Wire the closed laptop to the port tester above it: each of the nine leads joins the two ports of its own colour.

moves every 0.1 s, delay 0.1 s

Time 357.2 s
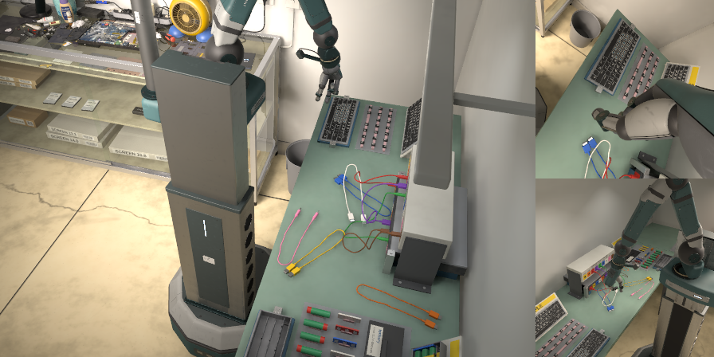C544 R549746592492588453552544574000t554545617i522547620m506541564e499610585

B439500500
B444500500
B449500500
B455500500
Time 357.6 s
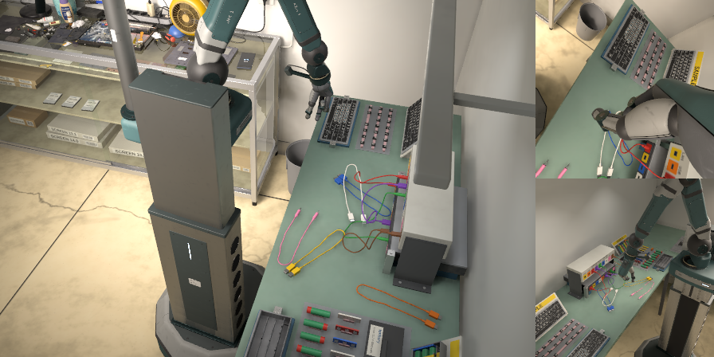C544 R541746571492588454552543574000t554545617i522547620m506541564e490611562

B463500500
B471500500
B479500499
B487500500
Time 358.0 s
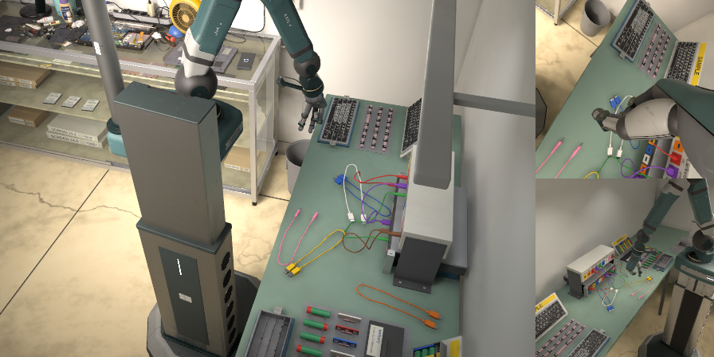C544 R537746561492588454552543574000t554545617i522547620m506541564e485611550

B495500499
B499500491
B501500477
R500500499 B500500462
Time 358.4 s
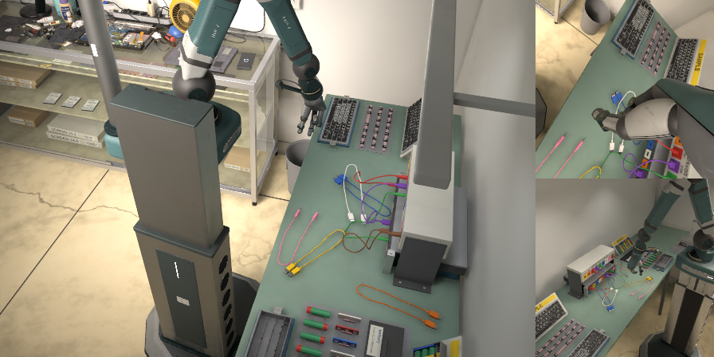C544 R538746556490588454555544571000t554545617i522547620m506541564e485611547

R500500498 B500500449
B500500438
B500500430
R501500500 B500500427
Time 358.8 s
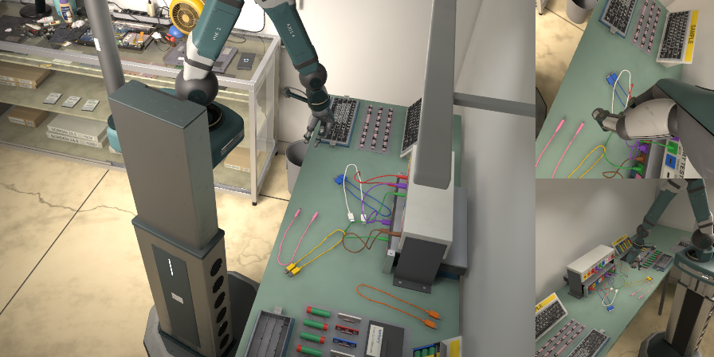C544 R542746538481588456568544559000t554545617i522547620m506541564e489611540

B500500428
B500500431
B500500438
B500500448
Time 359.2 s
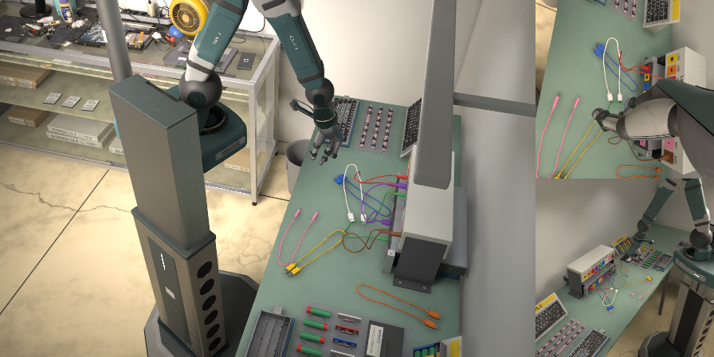C544 R542746521474588460577544547000t554545617i522547620m506541564e491611532

B500500461
B500500476
R500500501 B500500490
hold
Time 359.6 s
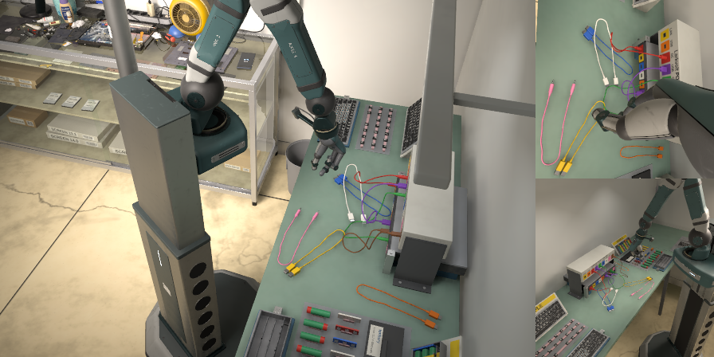C544 R542746513471588463581544540000t554545617i522547620m506541564e491611528

hold
hold
R500502500500501500500t498498501i500504501m500500502
R500514500501506500500t485483504i497524498m501503510
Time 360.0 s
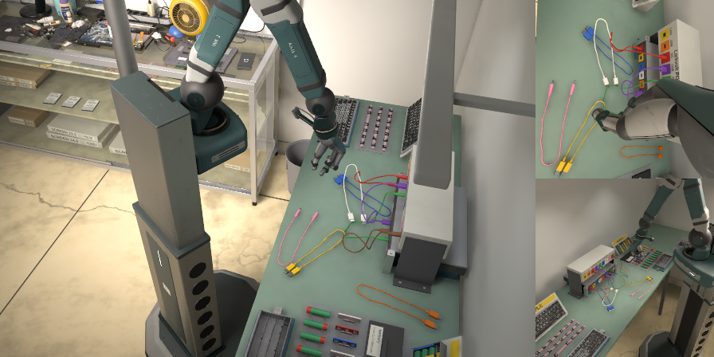C544 R542747514471588463581543539000t553544618i522550620m506541565e492611528

R500528499503511499500t473476499i494530488
R500542500504517498500t466475488i494522487
R499549501505522495500i497506491
R497550504506526492500t488496491i500493498
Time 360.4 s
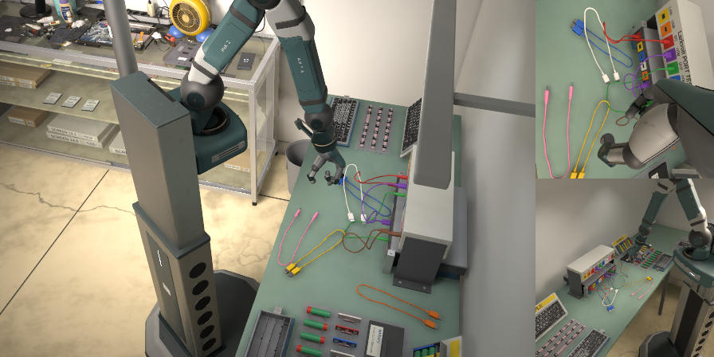C544 R542762514466591476589539522025t519519610i516575608m507544574e507619524

R496547508507528488500t497505497i501491500
R495543510507528486500t501511499i501495500
R495540511508528484500t501505499
R495539511509527483500t501507497i502491496m500500498
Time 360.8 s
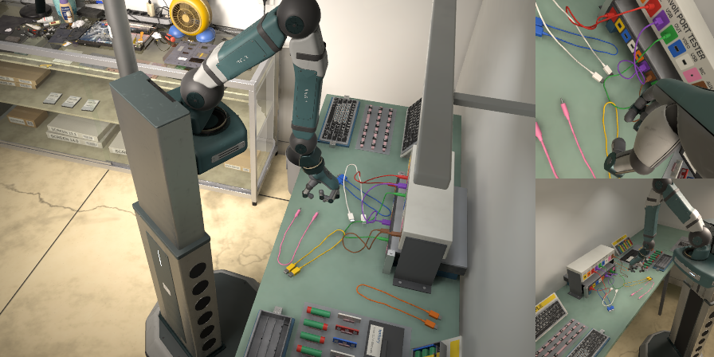C544 R540781519478598498597521486014t517526607i517567608m507544574e524635520

R494540511511526483500t500500499i500498500m499500500
R494540512512525483500t500501501m500500501
R494539512513523483500t500501500i500499500m500500501
R494534510512519485500t501509497i502490496m500500498
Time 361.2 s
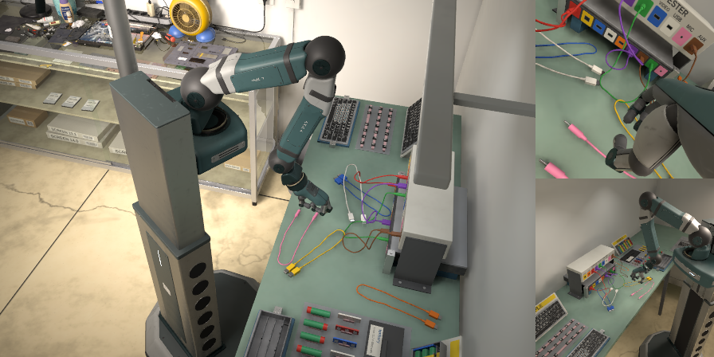C544 R539798524505598519588504454010t517528606i518564607m506544574e539663518

R495526507510514488500t500501500i500501500m500500501
R497514504506508493500m500500501
R499505501
Rt500498501i499502501
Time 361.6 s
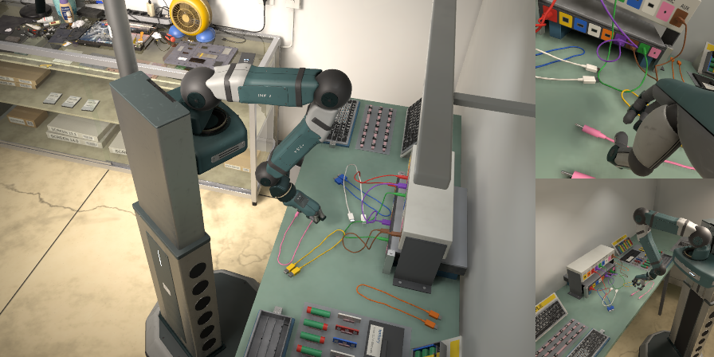C544 R538805527519594527581500442009t517530606i518564607m506543574e542678518

hold
R501501502
R506508510500496500500
R511515518500493500500
R511518518500493500500
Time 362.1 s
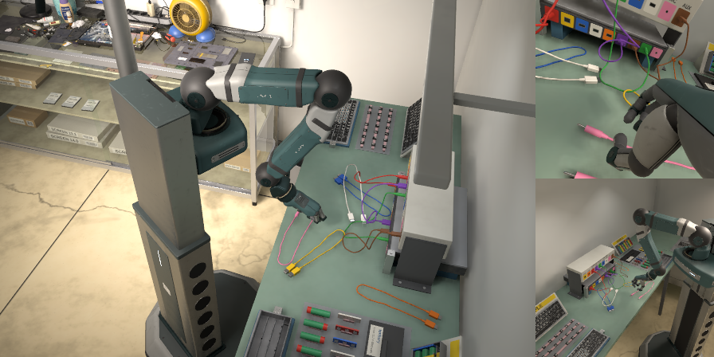C544 R539808529518594528584500445010t517529606i518565608m506544574e543681522

R508517513500495500500
R504514506
R501511502
R500506501
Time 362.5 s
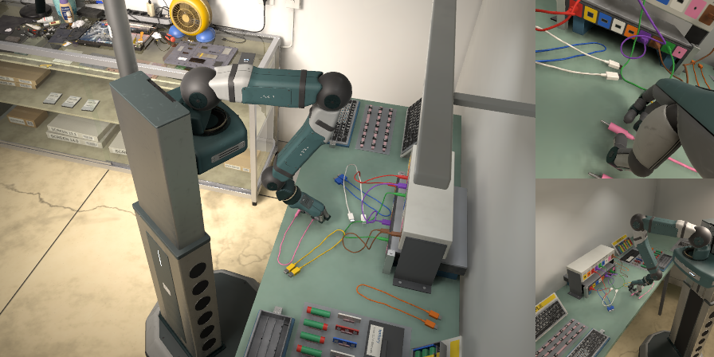C544 R542815534516594529587500450010t517529606i518565608m506544574e544686526

hold
hold
hold
Rt500505500i500495500
hold
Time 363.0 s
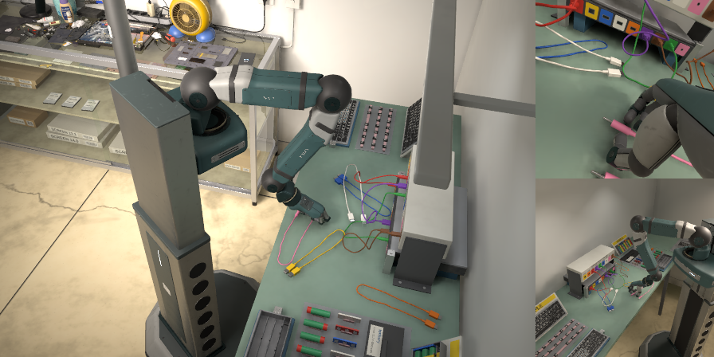C544 R542815534516594529587500450008t518530606i518564608m506543574e544687526

Ri501495500
Ri501495500
Rt500501500i501495500
Rt500497500i500495500
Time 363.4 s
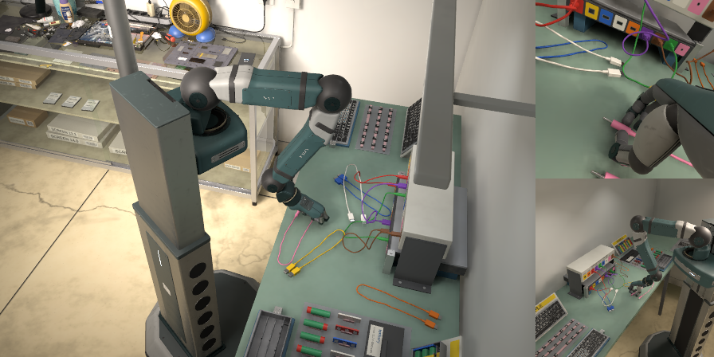C544 R542815534516594529587500450001t518534606i519557608m506543574e544687526

Rt500498500i500499500
Rt500501499i500499499m500500499
Rt500504499i500498498m500500497
hold
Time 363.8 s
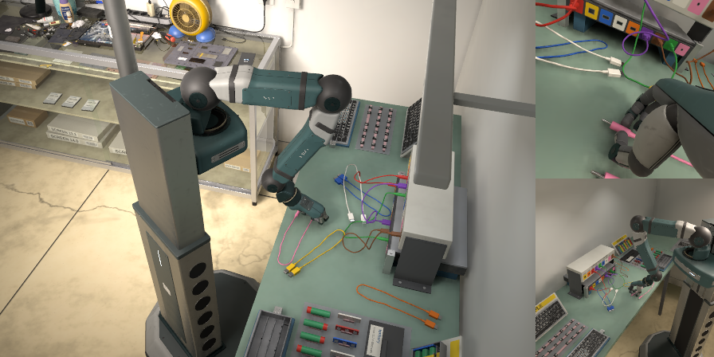C544 R542815534516594529587500450001t517534606i519555607m506544573e544687526

Ri501497499m500500497
Rt501503499m500500497
Rm500500497
Rt500504499i500496499m500500497
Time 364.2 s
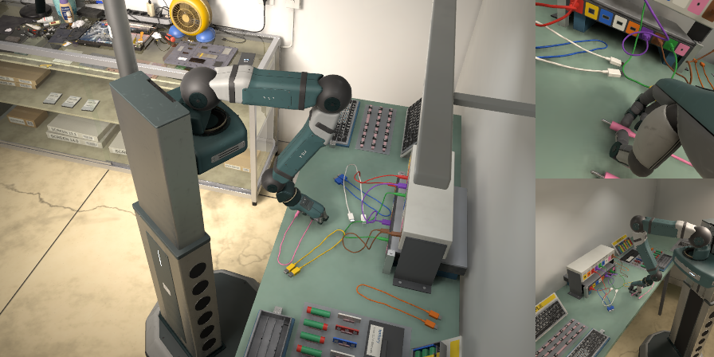C544 R542815534516594529587500450000t518535606i519555607m506544569e544687526

Rm500500497
R500500500502503498500t500504498m500500497
R500501500507508495500t501505498i501496498m500500497
R499501500510512493500m500500497
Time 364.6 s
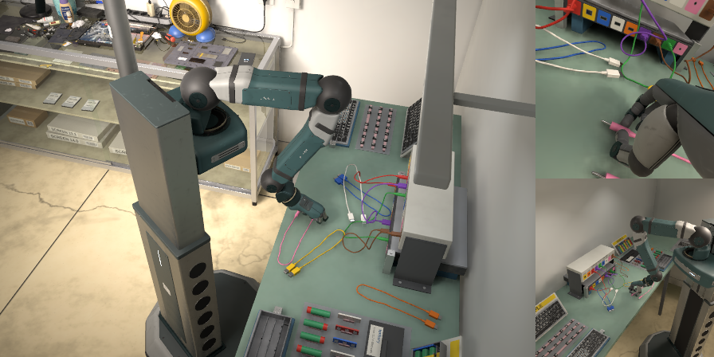C544 R542815534521592532584500445000t517535606i519554608m507544565e544689526

R499501499511513492500i501495497m500501498
R499502499511513491500t501506497
R499502500511512490500i501494497m500501499
R499501500509509491500
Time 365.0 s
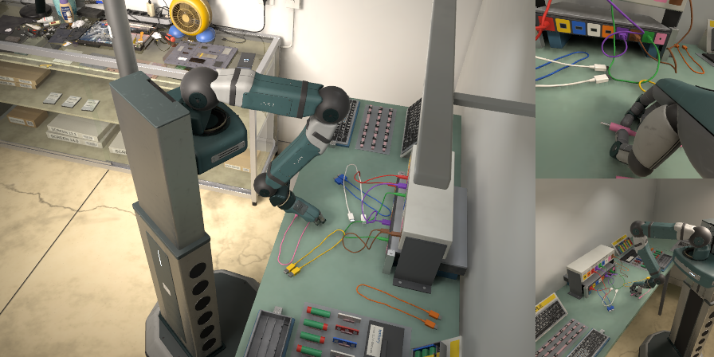C544 R543815534539583541572500431000t518535606i519554608m507545563e544697525

R499501500
hold
hold
R500497500t501509496i502491495
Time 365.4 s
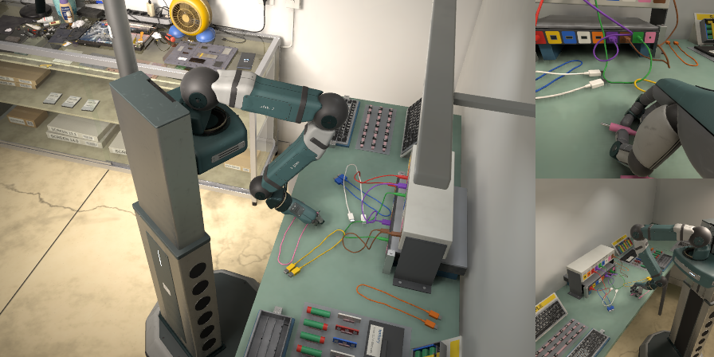C544 R543815534544579542570500428000t518535606i519554608m507545563e543700525

R500493499501501501500t501510495i502491494
R502489495503504503500i501490494
R505485491505507506500t501511495
R508480484509512511500
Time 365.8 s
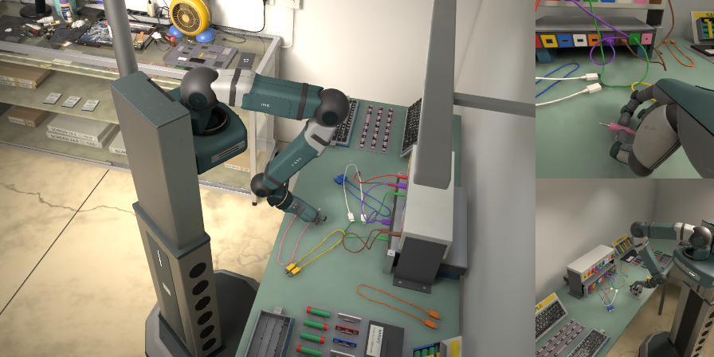C544 R544810532542580544564509424000t517535607i522554608m507545563e544692523

R512476479512516515500
R513474476514519516500
R514474475513520515500
R516476474513520512500
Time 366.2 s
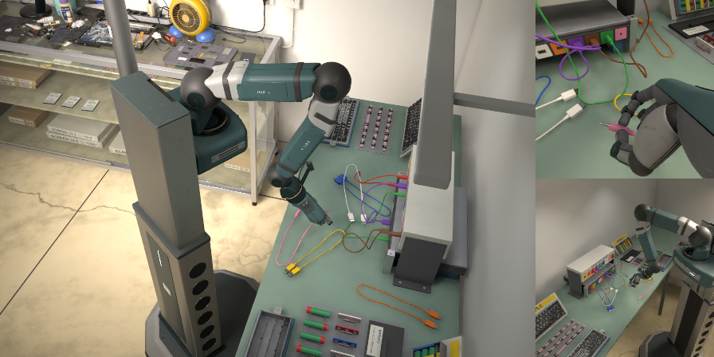C544 R549800523537579548540534414000t517535607i522554609m507545563e539666516

R519477474512521509500
R522479474511521506500t503511494i499489493
R523482475510521504500
R526487477509521502500
